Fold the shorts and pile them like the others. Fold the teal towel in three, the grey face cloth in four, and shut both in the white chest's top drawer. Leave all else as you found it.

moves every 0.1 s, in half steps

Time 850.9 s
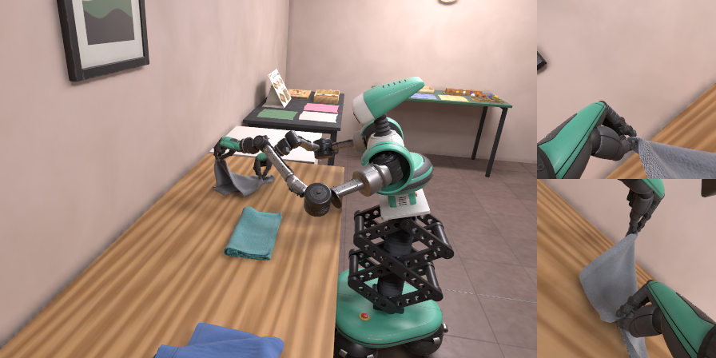C523 R500672664483599502402483510000t515536626i525548625m504550625r490543556l478542551e577659727 L456643646444579525572562468000t515464625i525450625m502453625r490457556l478458551e551653565

R512480516501494506500
R509480514501496506500
hold
R503496503
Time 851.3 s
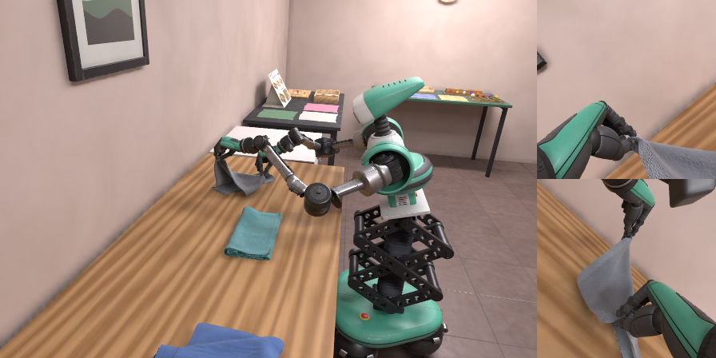C523 R501669667480598502402480507000t515536626i525548625m504550625r490543556l478542551e579659731 L456643646443579525572562468000t515464625i525450625m502453625r490457556l478458551e551653565

hold
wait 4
R506490507498498502500 L504498499500502498500
R509482514499498504500 L508496498
R513476522499500506500e511490524 L510494498
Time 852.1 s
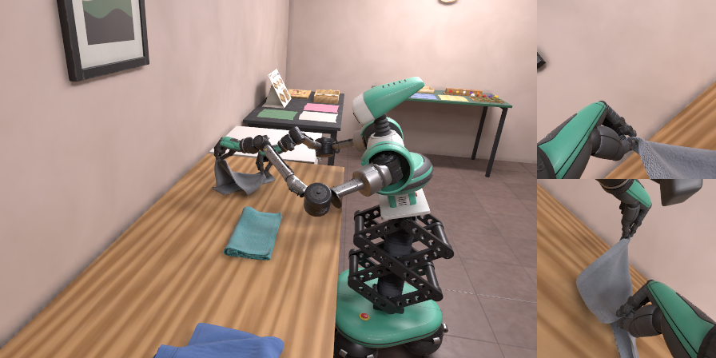C523 R502668668478598501403478507000t515536626i525548625m504550625r490543556l478542551e580659732 L456643646444579526572561467000t515464625i525450625m502453625r490457556l478458551e551652565

R513476524501500506500 L512494499498502498500
R514474526502500508500 L514494499
R516476525500500508500 L516494499500502498500
R514476528500500508500 L516494497500502498500
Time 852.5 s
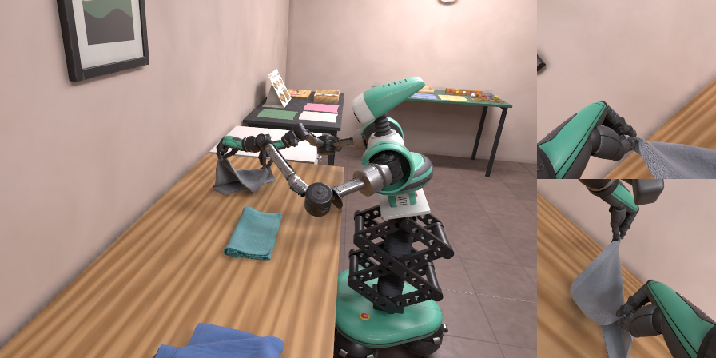C523 R505663673473596502404473507000t515536626i525548625m504550625r490543556l478542551e583657737 L459642646445580525572560466000t515464625i525450625m502453625r490457556l478458551e551652563

R515474530499500506500 L516494499
R515474532501500506500 L518494498500502498500
R517474531502500508500 L518496498500502498500
R515474532502500508500 L520494498500502498500
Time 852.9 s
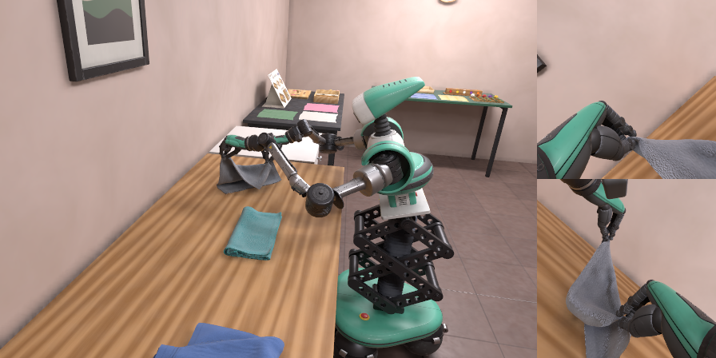C523 R507658679469595502405469506000t515536626i525548625m504550625r490543556l478542551e586657743 L463641645447580526572559465000t515464625i525450625m502453625r490457556l478458551e552652561

R515474534500502508500 L520496498497502497500
R515476534500502508500 L522494499
R515478534500502508500 L522494499500502498500
R513478534502502508500 L524494499500504498500
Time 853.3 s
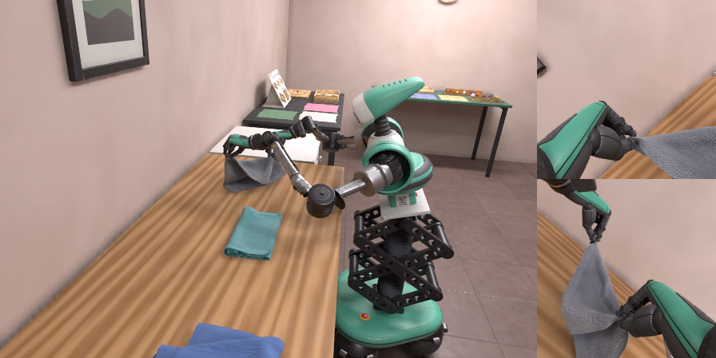C523 R510654685464593502407464507000t515536626i525548625m504550625r490543556l478542551e591656748 L466640645448581526573558463000t515464625i525450625m502453625r490457556l478458551e553651560

R513478532502502508500e525490529 L524496497
R513480532502502508500 L526494498500502498500
R513482532502502508500 L527496500500502498500
R513482530502502508500 L525494501
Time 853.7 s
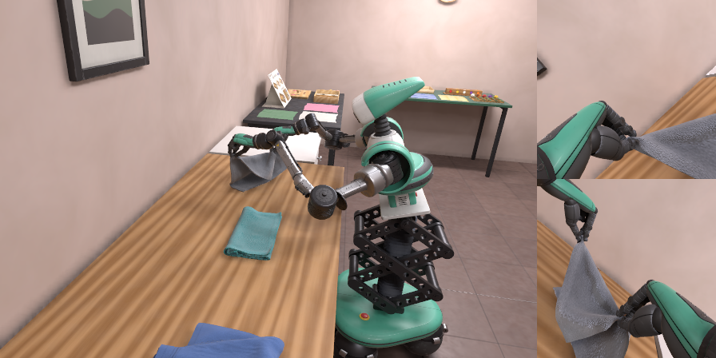C523 R512649692458591504410458508000t515536626i525548625m504550625r490543556l478542551e596654753 L472639645450582526573557462000t515464625i525450625m502453625r490457556l478458551e554651557

R511482530500502508500 L525496501498502498500
R510484528499502506500 L524496499
R510488527501502506500 L522496499500502498500
R505492515
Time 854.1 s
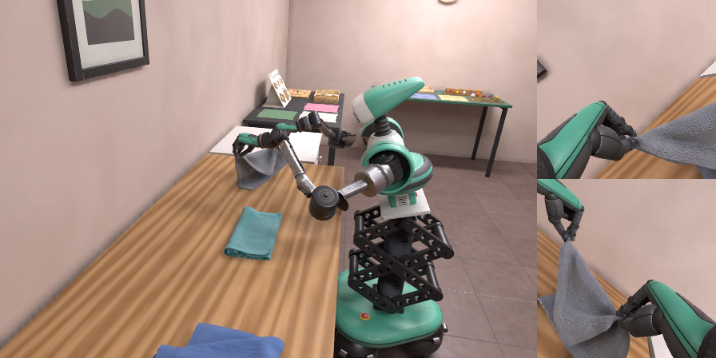C523 R514646698454589504412454509000t515536626i525548625m504550625r490543556l478542551e601654757 L477639645451583526573556460000t515464625i525450625m502453625r490457556l478458551e555651556

R501496506500500502500 L506498499
R500498500
L500500500
hold
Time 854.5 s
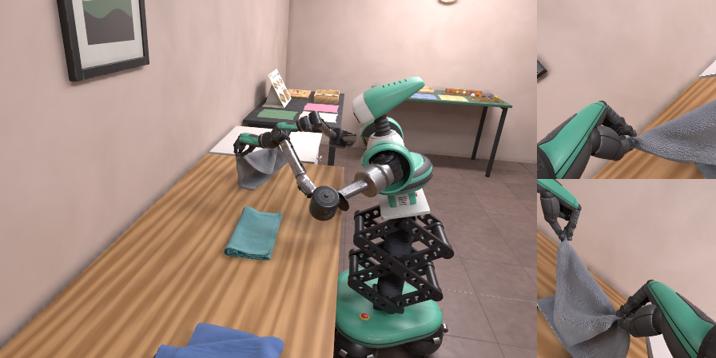C523 R514645699453588505412453509000t515536626i525548625m504550625r490543556l478542551e602654758 L477638645451583527573556460000t515464625i525450625m502453625r490457556l478458551e555651555

hold
hold
hold
hold
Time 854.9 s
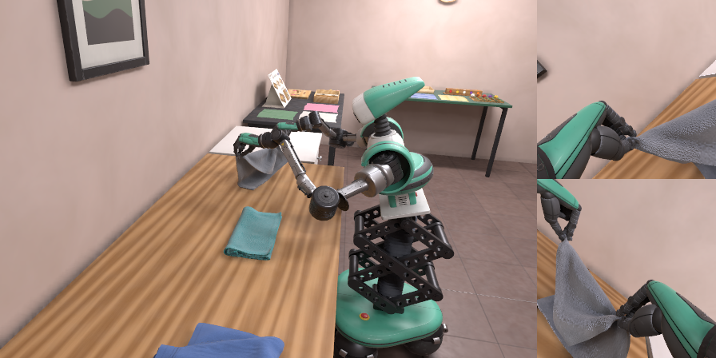C523 R514645699453588505412453509000t515536626i525548625m504550625r490543556l478542551e602654758 L477639645451583527573556460000t515464625i525450625m502453625r490457556l478458551e555651555

hold
hold
hold
hold
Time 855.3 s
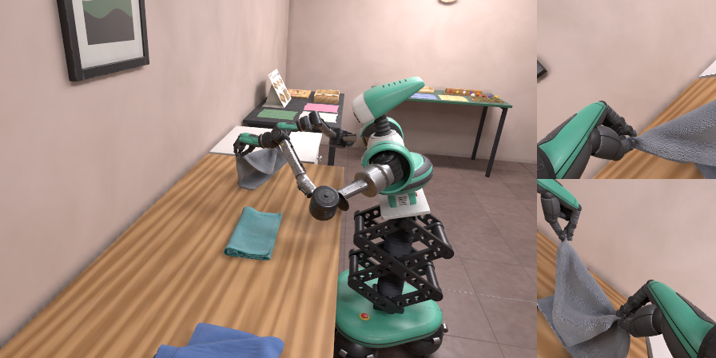C523 R514645699453588505412453509000t515536626i525548625m504550625r490543556l478542551e602654758 L477639645451583527573556460000t515464625i525450625m502453625r490457556l478458551e555651555

hold
hold
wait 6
R495504507 L493502508
R488508513500502498500 L485506514
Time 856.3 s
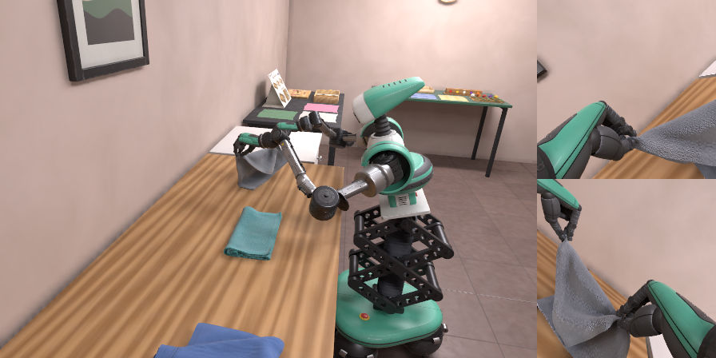C523 R514646699453588505412453509000t515536626i525548625m504550625r490543556l478542551e602654758 L477639645451583527573556460000t515464625i525450625m502453625r490457556l478458551e555651556

R483510516 L478508519500502502500
R481510516 L476508522
R481512516500502500500 L478510519500502502500
R481512518500502498500 L478512521500502502500
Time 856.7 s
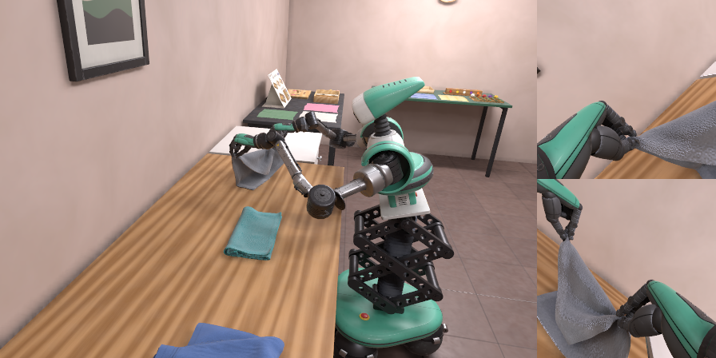C523 R511648702454589505412454510000t515536626i525548625m504550625r490543556l478542551e603654758 L473640649451583527572556460000t515464625i525450625m502453625r490457556l478458551e553652560

R481512516500502498500 L476514520502502502500
R479512519502502498500 L476514522502502502500
R478514519502504498500 L476516522501502504500
R478516519 L476516522501502504500e492500518
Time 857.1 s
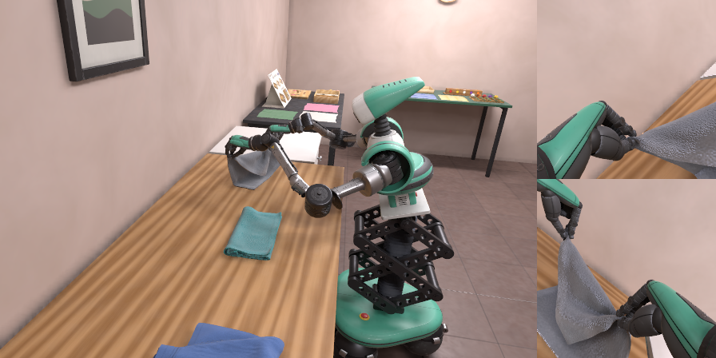C523 R506651706456590506411456512000t515536626i525548625m504550625r490543556l478542551e602655757 L467643654450582529571558459000t515464625i525450625m502453625r490457556l478458551e551653565

R478516519500502498500e500498502 L476518522
R478518519499502496500 L474516522502502502500
R476516520499502496500 L476520522
R476522520499502496500 L476522520500502502500
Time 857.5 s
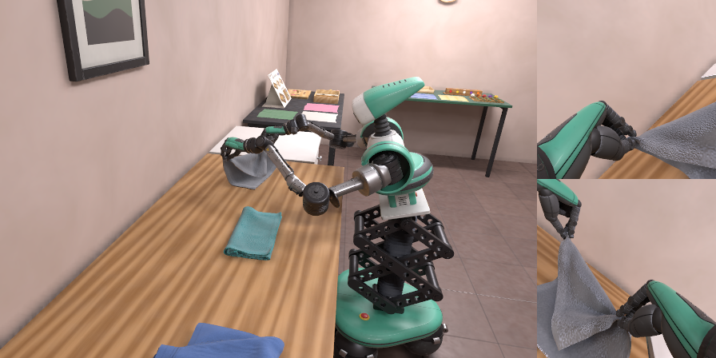C523 R502654710458591506410458513000t515536626i525548625m504550625r490543556l478542551e602655757 L462647658450581530570559459000t515464625i525450625m502453625r490457556l478458551e550654569

R476522520499502496500 L476524522500502502500
R476522520499502494500 L476526522501502504500
R476522520499502494500 L476526522
R476522520499502494500 L478528519502502502500
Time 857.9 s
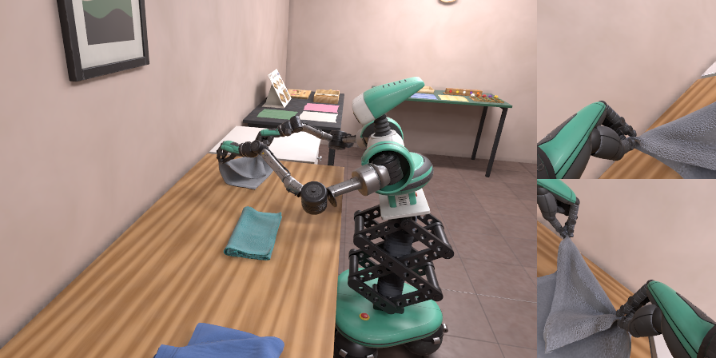C523 R497659714462592506409461515000t515536626i525548625m504550625r490543556l478542551e601656756 L457652662449580531568560458000t515464625i525450625m502453625r490457556l478458551e549655574

R478522519499502496500 L478526519502502502500
R478522519499502496500 L479528519
R478524519499502496500 L481526518500502502500
R479524519499502494500 L481528516
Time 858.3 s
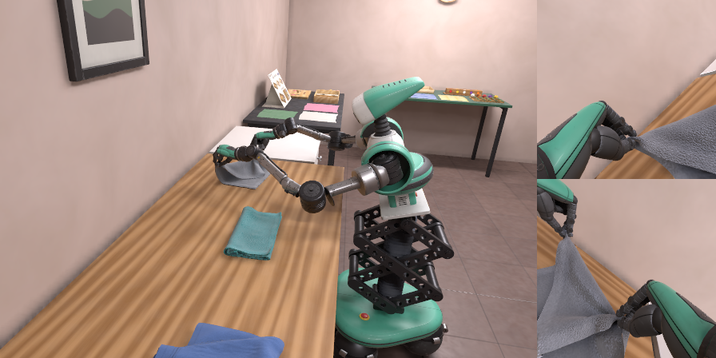C523 R492664718465593506408465516000t515536626i525548625m504550625r490543556l478542551e599657755 L453657666448579532567561458000t515464625i525450625m502453625r490457556l478458551e548656579

R481524516499502494500 L481528516
R483522514499502496500 L483528516
R483522514499502496500 L485526516
R485524516501504496500 L486526513
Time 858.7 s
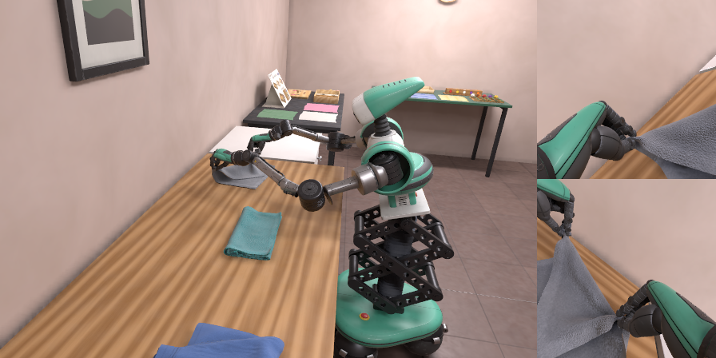C523 R488670722469595506407469518000t515536626i525548625m504550625r490543556l478542551e598658753 L448664670448579533567561458000t515464625i525450625m502453625r490457556l478458551e548657584

R485522516501504496500 L486524513
R486522513499502496500 L486524511
R486520513 L488524511
R490520512499502496500 L490522510
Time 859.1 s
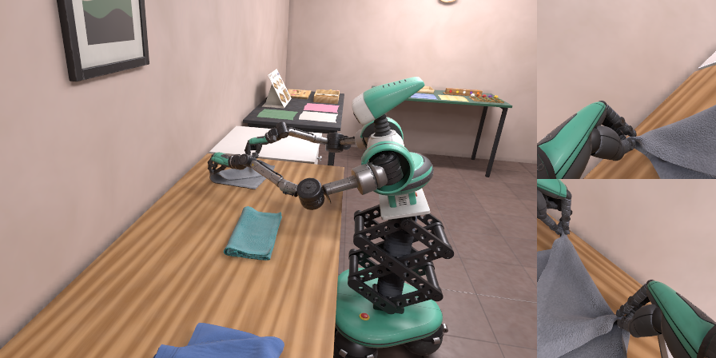C523 R485674724472596506406471520000t515536626i525548625m504550625r490543556l478542551e597658752 L445669672448579533567561458000t515464625i525450625m502453625r490457556l478458551e548658588

R493512508 L495514507
hold
hold
hold
hold
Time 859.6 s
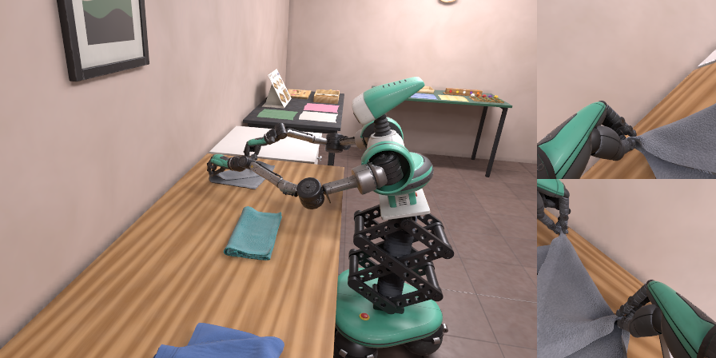C523 R484676725473596506406473520000t515536626i525548625m504550625r490543556l478542551e596659751 L445671673448579533567561458000t515464625i525450625m502453625r490457556l478458551e548658590

L500500500
hold
Rt502524491i497494497m501493496r500500501 Lt502479492i497507497m503506496
Rt501510496i499505501m501504499r500498503l500499501 Lt501492496i499495500m503496499r500500503l500500502
Rt501493498i499516500m502516500r500498506l501499504 Lt500508499i500485501m502483501r500504506l501503505
Rt500486499i500517501m501518501r500498509l501498505 Lt500513500i500485500m501483500r500503508l501503507
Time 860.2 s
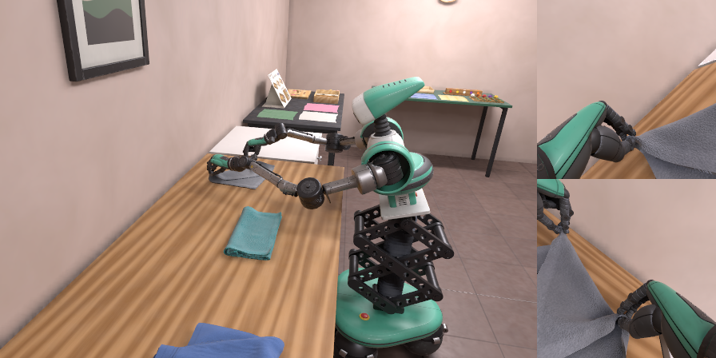C523 R484676725473596506406472520003t515538624i524555626m506557625r490541559l478541552e596659751 L445671673448579533567561458002t516463624i524445627m505446625r490458559l478459553e548658590

Rt500483499i499518499m501515500 Lt499515500i499482497m501480500
Rt500490500i499509499m500507500 Lt500508500i500489499m501490500r500500504l500500504
Rt500497500i499503499m500502500l500500502 Li500495500
Lm500501500
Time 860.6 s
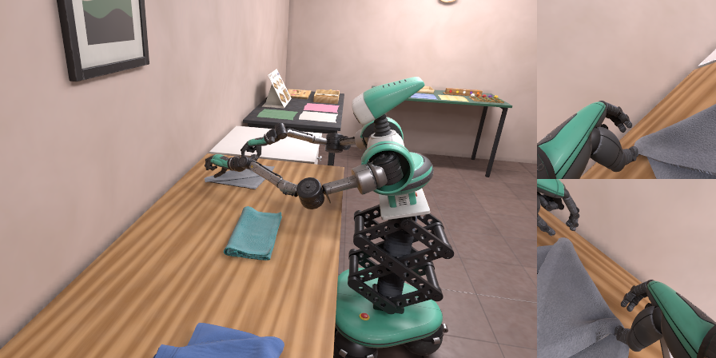C523 R484676725473596506406472520033t515523624i523571625m506571625r490540566l479540557e596659751 L445671673448579533567561458033t515477624i524429625m506429625r490460566l478461560e548658590

Rl500500502 Lm500501500
hold
Rl500500501
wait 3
Rl501499501
hold
hold
R505490503 L503490495
R508482509 L506482489
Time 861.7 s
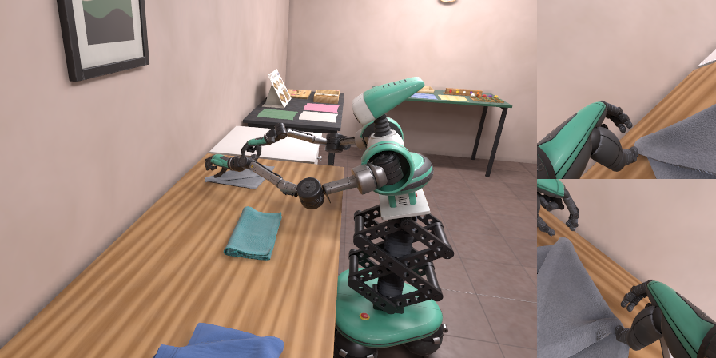C523 R484676726473596506406473520033t515523624i523570625m506571625r490540566l479539560e596658752 L445671673448579533567561458032t515477624i524430625m506430625r490460566l478461560e548658590

R508476510e506486511 L507478486
R508478510 L509478486
R508478510 L510478488
R508480510 L507480486
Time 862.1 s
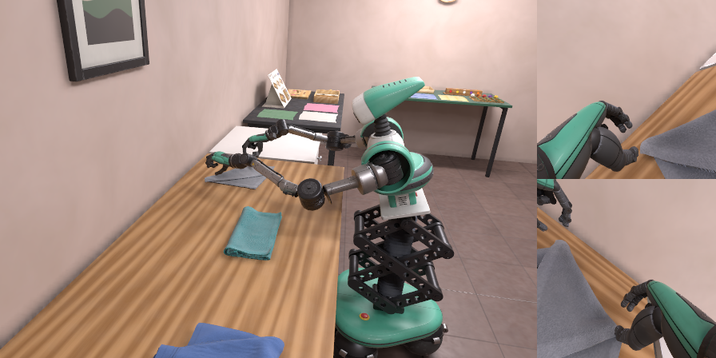C523 R486671728473596506406472520033t515523624i523570625m506571625r490540566l479539560e597656753 L446667670448579533567561458032t515477624i524430625m506430625r490460566l478461560e548658586

L504488491
hold
R500498500
hold
L500498500
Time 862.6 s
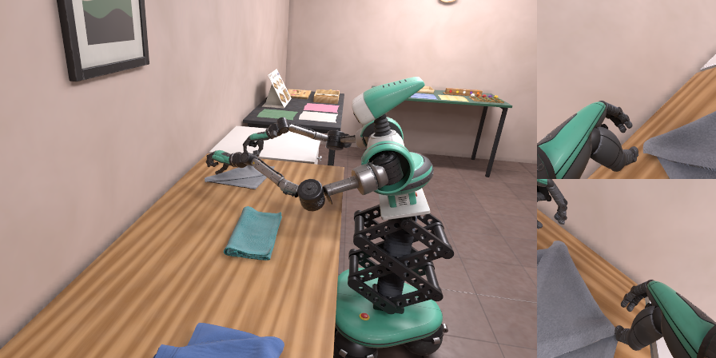C523 R487670729473596506406473521033t515523624i523570625m506571625r490540566l479539560e597655754 L447665669448579533567561458032t515477624i524430625m506430625r490460566l478461560e548657584

hold
hold
hold
R510500498500500498500 L516498497497498497500
R520500498499500496500 L530498496494498493500e502498479
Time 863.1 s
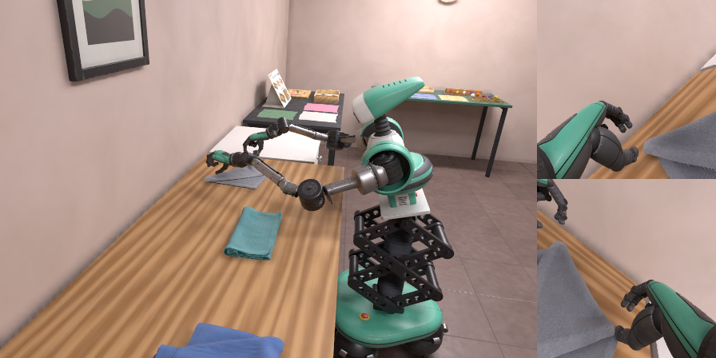C523 R487670728474596506406473521033t515523624i523570625m506571625r490540566l479539560e598655754 L448665669449580532568560458032t515477624i524430625m506430625r490460566l478461560e548657584

R526498498499500496500 L541498493494498489500
R526498496499500496500 L544498495493496487500
R526498496499500494500 L546500494493496487500
R528500496499500494500 L546500496493496487500
